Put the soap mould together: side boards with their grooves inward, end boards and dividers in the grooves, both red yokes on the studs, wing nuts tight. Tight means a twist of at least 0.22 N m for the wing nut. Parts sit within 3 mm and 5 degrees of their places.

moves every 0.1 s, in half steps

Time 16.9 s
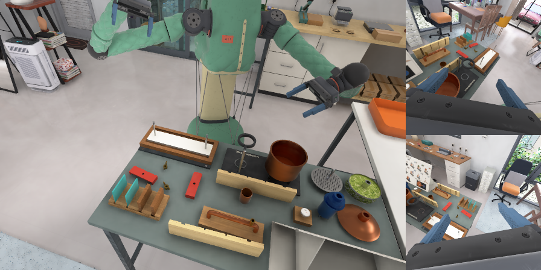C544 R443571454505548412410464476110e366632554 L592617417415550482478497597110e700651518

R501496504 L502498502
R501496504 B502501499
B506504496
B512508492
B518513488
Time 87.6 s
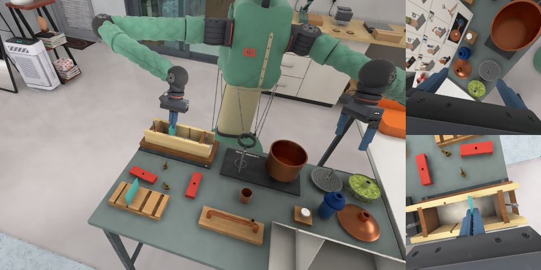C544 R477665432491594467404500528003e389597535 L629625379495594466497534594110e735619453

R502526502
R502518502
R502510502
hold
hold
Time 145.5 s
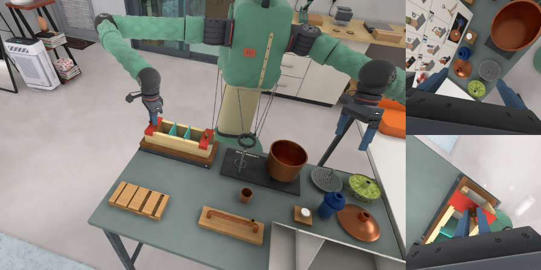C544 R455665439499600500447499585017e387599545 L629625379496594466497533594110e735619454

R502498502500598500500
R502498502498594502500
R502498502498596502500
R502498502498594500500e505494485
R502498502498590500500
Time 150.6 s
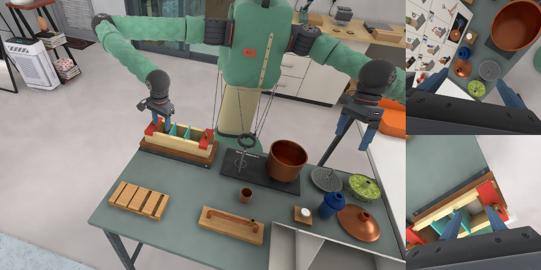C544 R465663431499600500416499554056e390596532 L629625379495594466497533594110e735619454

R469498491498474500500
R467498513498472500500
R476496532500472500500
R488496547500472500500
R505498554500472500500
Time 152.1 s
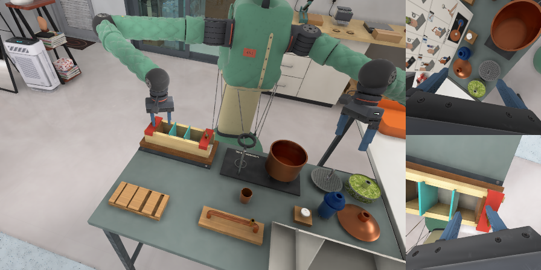C544 R463664436500600500402500479055e389597537 L629625379495594466497533594110e735619453

R463496526500472500500
R472498544500474500500
R483498554500474500500
R489498539500480500500
R490500500500490502500
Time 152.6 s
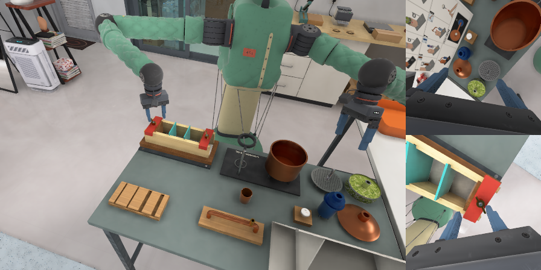C544 R458664445500600499409500458056e387600550 L629624380496594466497534594110e735619454

R488506474
R489512470
R493510481
R497502493
hold
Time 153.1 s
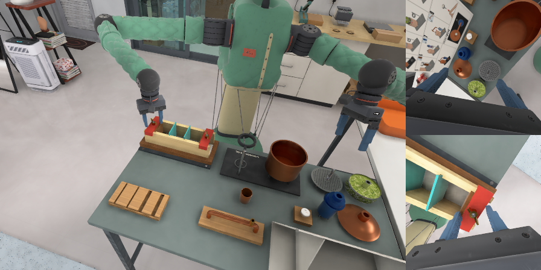C544 R455667439500600500409500458056e387600546 L629625379496594466497533594110e735619453

hold
hold
hold
R504494503500500498460
R503494505500500498460
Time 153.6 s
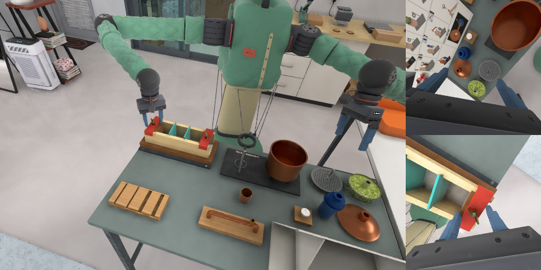C544 R455666439501600500409501458055e387600546 L629625379496594466497533594110e735619454

R502496502500500500460
R502496502500500500460
R502496502500500500476
hold
hold
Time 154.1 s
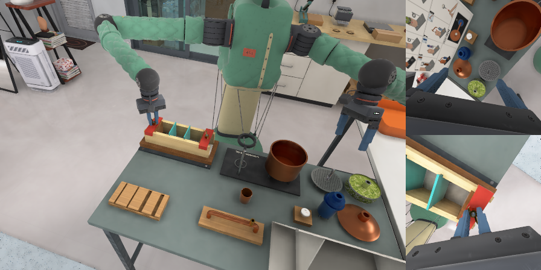C544 R455666439500600500409500458017e387600546 L629625379496594466497533594110e735619454

hold
hold
hold
R504496503500506500500
R504496503500540500500e502494486
R504496503500576500500
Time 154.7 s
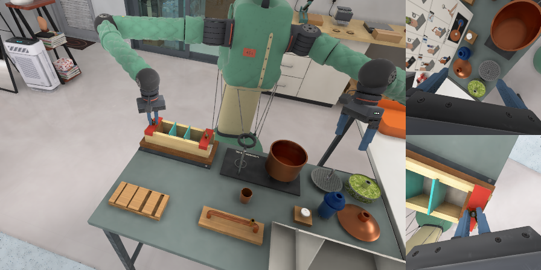C544 R455666439500600500403500477016e387600546 L629625379496594466497534594110e735619454

R504496503500592500500
R504496503500596500500
R504496503500598500500e502494488
R502496502500598500500
R502496502500598500500
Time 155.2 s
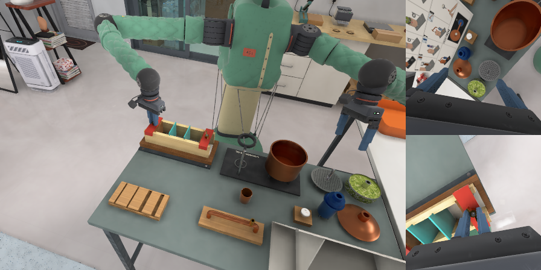C544 R455666439500600500420500561016e387600546 L629625379496594466497533594110e735619454

R502496502500598500500
R502496502500600500500
R502496502500592500500e502492488
R502496502500558500500
hold
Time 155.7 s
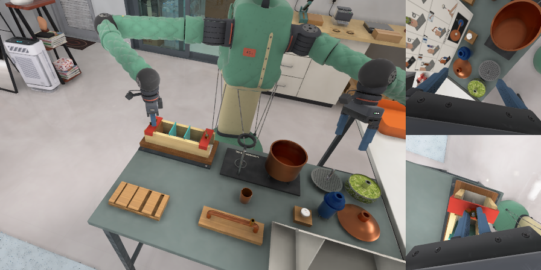C544 R455666439500600499476501597017e387599546 L629625379496594466497534594110e735619454

hold
hold
R502496502502506500515
hold
R502496502500506500500
R502496502
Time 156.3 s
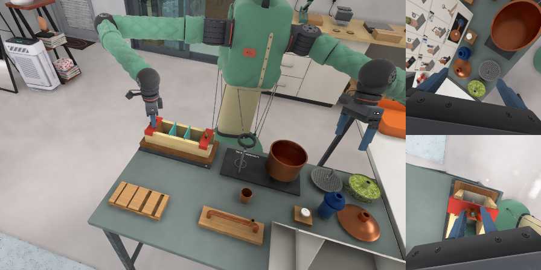C544 R455666439500600499479501598032e387599546 L629625379496594466497533594110e735619454

hold
hold
R502468502500500500540
R495440503500500502540
R473426505493500507537
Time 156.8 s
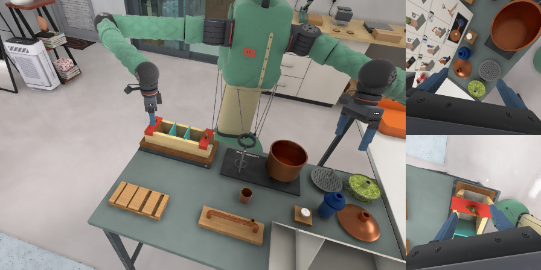C544 R454658440499600499479501598072e387599547 L629625379496594466497533594110e735619454

R446426509486500512500
R423430511479500517500
R413438511476500520500
R409440513476500520500
R417448512479500519500
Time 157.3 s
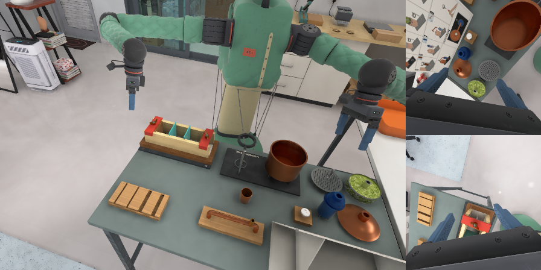C544 R432641442483596479478517596090e386603565 L629625380496594466497534594110e735619454

R442478508484500513500
R469508505490500509500
R487512502
hold
hold
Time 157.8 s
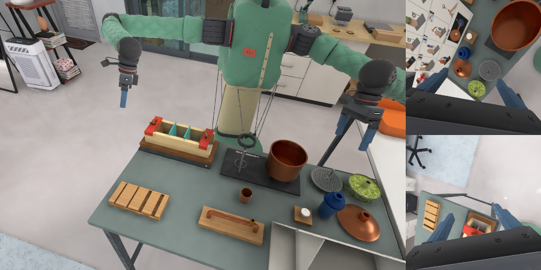C544 R425642443478594473477522595090e387605573 L629625379496594466497533594110e735619454

hold
hold
hold
R502498502
hold
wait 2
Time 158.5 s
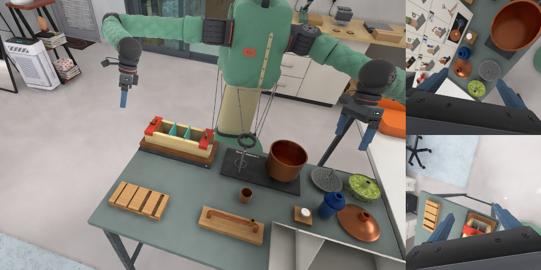C544 R425642443478594473477522595090e387605573 L629625379496594466497533594110e735619454

hold
hold
hold
hold
hold
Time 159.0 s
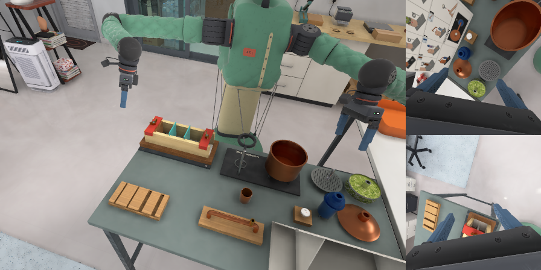C544 R425642443478594473477522595090e387605573 L629625379496594466497533594110e735619454

done
